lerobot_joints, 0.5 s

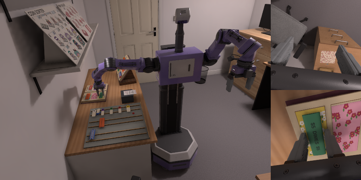R joints 144 73 -105 84 86 -66 49, -138 -689 41, 0 0 -100, -4 -100 0, 38. L joints 144 -4 15 54 30 -109 49, 588 139 410, 0 0 -100, 0 100 0, 94. Torso joints 738. Base. Camera 1293 -434 884, -86 5 -51, 10 99 -8
{"right_j1.pos": 143.7, "right_j2.pos": 72.5, "right_j3.pos": -105.2, "right_j4.pos": 83.6, "right_j5.pos": 86.3, "right_j6.pos": -66.1, "right_j7.pos": 48.8, "right_grip.pos": 40, "left_j1.pos": 143.8, "left_j2.pos": -4.0, "left_j3.pos": 14.7, "left_j4.pos": 54.1, "left_j5.pos": 29.8, "left_j6.pos": -109.3, "left_j7.pos": 49.4, "left_grip.pos": 100, "t1.pos": 738.3, "forward.pos": 0.0, "left.pos": 0.0, "turn_left.pos": 0.0}

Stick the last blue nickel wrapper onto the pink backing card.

{"right_j1.pos": 141.4, "right_j2.pos": 62.3, "right_j3.pos": -100.8, "right_j4.pos": 90.6, "right_j5.pos": 81.7, "right_j6.pos": -65.1, "right_j7.pos": 53.1, "right_grip.pos": 52, "left_j1.pos": 143.7, "left_j2.pos": -4.0, "left_j3.pos": 14.7, "left_j4.pos": 53.9, "left_j5.pos": 29.8, "left_j6.pos": -109.4, "left_j7.pos": 49.5, "left_grip.pos": 100, "t1.pos": 738.3, "forward.pos": -0.1, "left.pos": 0.0, "turn_left.pos": 0.0}
